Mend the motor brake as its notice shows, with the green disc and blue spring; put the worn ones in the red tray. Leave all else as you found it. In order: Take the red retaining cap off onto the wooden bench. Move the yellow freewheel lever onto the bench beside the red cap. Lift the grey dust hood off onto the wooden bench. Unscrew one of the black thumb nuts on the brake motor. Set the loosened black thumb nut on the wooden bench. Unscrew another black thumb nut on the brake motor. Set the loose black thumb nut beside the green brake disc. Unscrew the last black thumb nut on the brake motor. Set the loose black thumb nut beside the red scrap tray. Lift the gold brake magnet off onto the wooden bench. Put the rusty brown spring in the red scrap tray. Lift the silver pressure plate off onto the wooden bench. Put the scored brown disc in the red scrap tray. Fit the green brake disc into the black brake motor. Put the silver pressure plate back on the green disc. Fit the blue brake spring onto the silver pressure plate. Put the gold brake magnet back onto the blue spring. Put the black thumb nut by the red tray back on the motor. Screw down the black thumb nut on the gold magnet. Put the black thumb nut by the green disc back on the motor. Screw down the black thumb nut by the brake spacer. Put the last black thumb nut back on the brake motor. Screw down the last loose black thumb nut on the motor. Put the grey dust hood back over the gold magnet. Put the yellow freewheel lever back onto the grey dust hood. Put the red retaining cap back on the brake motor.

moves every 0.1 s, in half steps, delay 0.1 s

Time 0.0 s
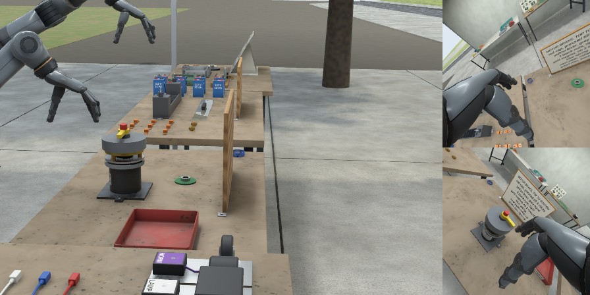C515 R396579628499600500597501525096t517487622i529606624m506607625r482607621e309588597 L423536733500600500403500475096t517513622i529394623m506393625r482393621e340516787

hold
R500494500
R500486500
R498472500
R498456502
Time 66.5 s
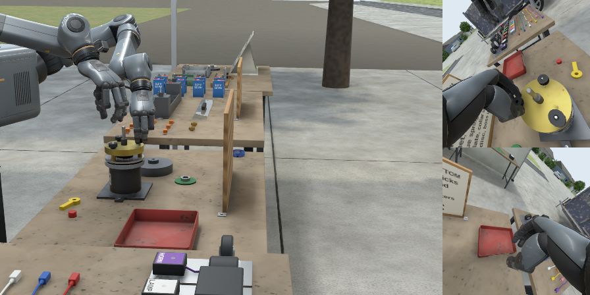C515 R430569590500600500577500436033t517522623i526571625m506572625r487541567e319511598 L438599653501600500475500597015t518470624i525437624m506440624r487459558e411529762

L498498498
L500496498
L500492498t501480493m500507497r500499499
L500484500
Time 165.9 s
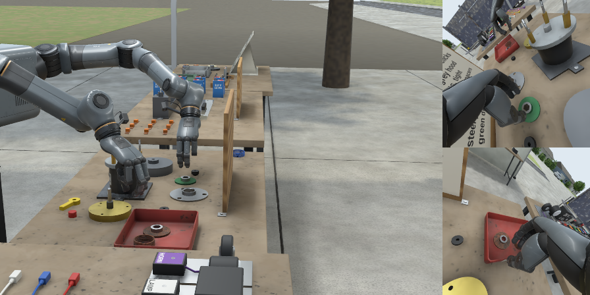C515 R442614586501600500577499437029t517524623i526570624m506570625r487540567e337531596 L469624678501600500500500600039t516481623i526425625m506425625r487460566e415551767

Rm500500499
hold
L500500500
L500508500
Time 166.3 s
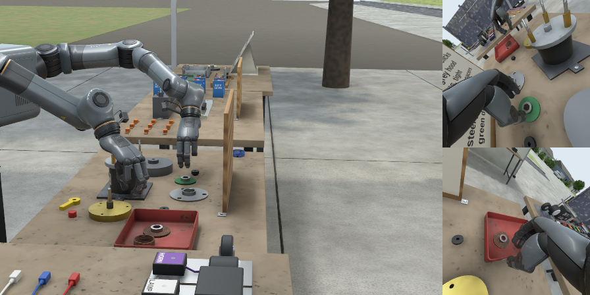C515 R441614586500600500577500436030t517523623i526570624m506570624r487540567e337531596 L469624678501600500500500600039t516481623i526425625m506425625r487460566e415551767

L502518498498500502500
L504534498
L504544498e503516486
L500542500e505516489
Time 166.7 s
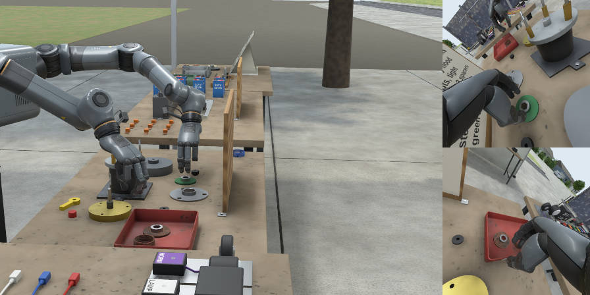C515 R441614586500600500577500436030t517523623i526570624m506570624r487540567e337531596 L469630678499600500500500600039t516481623i526425625m506425625r487460566e415554766

L500530500e501514494
L500522500
L500516500
hold
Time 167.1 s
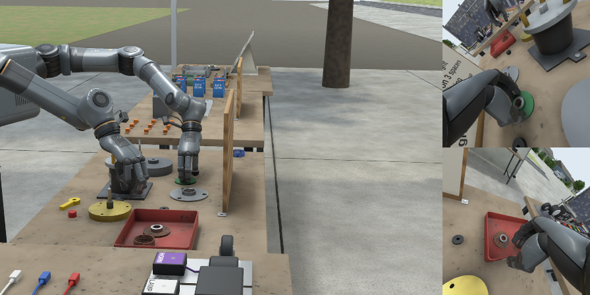C515 R441614586500600500577500436030t517523623i526570624m506570624r487540567e337531596 L469636678500600499500501600039t516481623i526425625m506425625r487460566e416557764

hold
Lt500497500i500503500m500503500
Lt500495500i500505500m500505500
Lm500505500
Lt500495500i500505500m500505500
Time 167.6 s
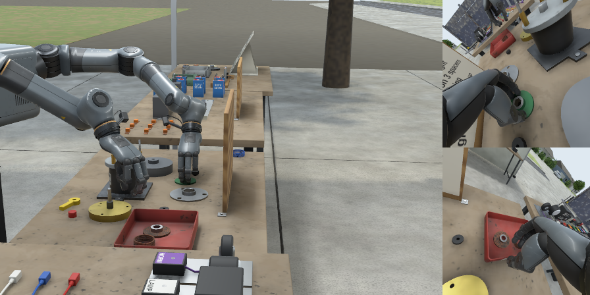C515 R441614586500600500577500436030t517523623i526570624m506570624r487540567e337531596 L469636678500600500500500600035t517480623i526429625m506428625r487460566e416557763

Lt500495500i500505500m500505500
Li500505500m500505500
Lt500495500i500505500m500505500
Lt500495500i500499500m500501500
